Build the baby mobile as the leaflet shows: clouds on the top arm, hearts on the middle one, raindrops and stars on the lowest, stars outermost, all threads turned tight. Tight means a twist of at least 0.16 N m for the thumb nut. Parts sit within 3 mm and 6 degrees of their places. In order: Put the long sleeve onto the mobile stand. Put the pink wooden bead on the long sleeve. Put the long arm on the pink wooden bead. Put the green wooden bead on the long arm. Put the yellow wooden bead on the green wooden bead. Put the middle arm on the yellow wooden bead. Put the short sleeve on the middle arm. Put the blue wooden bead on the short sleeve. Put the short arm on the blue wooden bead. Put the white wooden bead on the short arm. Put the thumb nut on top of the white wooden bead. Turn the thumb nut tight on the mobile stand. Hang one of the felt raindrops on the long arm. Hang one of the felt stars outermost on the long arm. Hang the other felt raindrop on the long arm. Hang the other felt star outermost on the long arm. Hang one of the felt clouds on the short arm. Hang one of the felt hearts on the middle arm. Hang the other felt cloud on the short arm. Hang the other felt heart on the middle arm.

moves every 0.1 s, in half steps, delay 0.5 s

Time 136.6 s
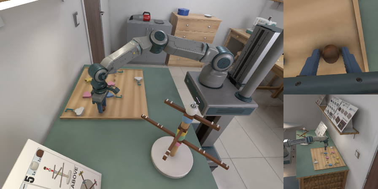C540 R456649391500600500484500401043e524567441

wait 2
R500482500
R501460499
R507424496500506500500
R516400490500514500500
R534386477500532500500
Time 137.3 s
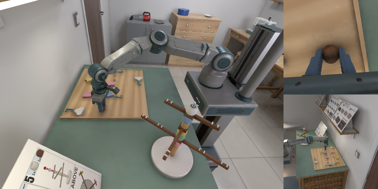C540 R456649391500600500484500401030e524567441

R554386463499548499500
R567390453499558499500
R574394449500562497500e541410482
R578400445500562497500e544414476
R581404442500562500500
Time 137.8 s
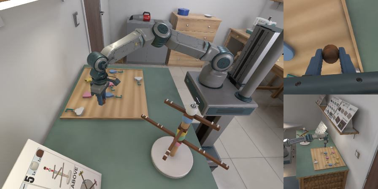C540 R458631389500600500476500403030e526558442

R585408441500562500500
R588412438499564499500
R589416436499564499500
R589418436499562499500
R593420435499562499500
